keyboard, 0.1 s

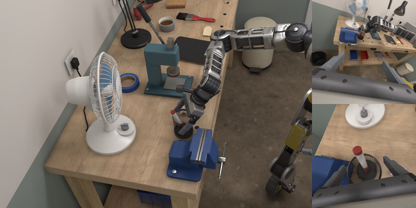R -23 1073 926, -59 81 -7, -12 0 99, 110. L 386 907 678, -71 45 55, 55 -13 82, 110. Camera 1147, -8 72 69, 99 11 0

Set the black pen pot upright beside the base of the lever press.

R> f2 l1
